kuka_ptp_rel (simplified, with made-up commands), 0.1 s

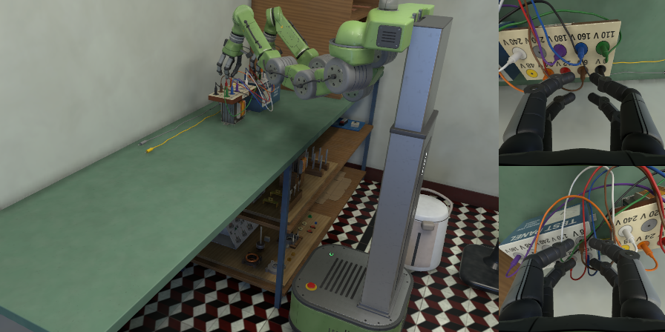R joints 10 24 72 34 117 149 33, 635 -303 203, 28 -8 -96, 25 97 0, 21, tips 18 -18 147, 18 18 147, -18 20 147, -18 -18 147. L joints -28 66 14 47 116 144 53, 682 -84 225, 30 -2 -95, 9 100 0, 21, tips 18 18 146, 18 -18 147, -18 -18 146, -18 18 147. Torso joints 589. Base. Camera -296 1588 742, 41 -80 -44, -88 -47 3

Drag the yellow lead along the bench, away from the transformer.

R: PTP_REL {A1 0.03, A2 0.61, A3 1.27, A4 -1.44, A5 -0.95, A6 1.12, A7 -0.99}
R: GRIP(21.8)
L: PTP_REL {A1 0.07, A2 -1.12, A3 2.74, A4 -0.22, A5 -3.62, A6 3.95, A7 -5.10}
L: GRIP(24.3)
